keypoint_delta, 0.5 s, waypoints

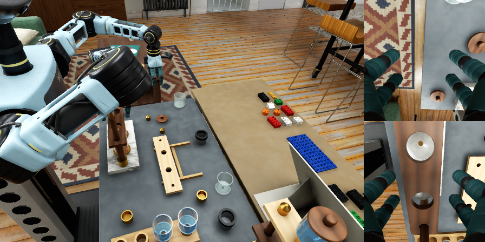R -240 539 645, 0 100 1, 97 0 24, 70, tips 18 -43 131, 19 43 131, -19 43 131, -19 -43 131. L -120 581 964, 0 100 0, 31 0 -95, 61, tips 19 38 131, 19 -39 131, -19 -39 131, -19 39 131. Base. Camera 731, 1 67 75, 100 -2 0

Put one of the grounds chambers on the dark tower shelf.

R598436451520501515479501479t500508500i500490500m500490500r500510500 L500500500501500495499500504t500500500i500500500m500499500r500500500 B500500500
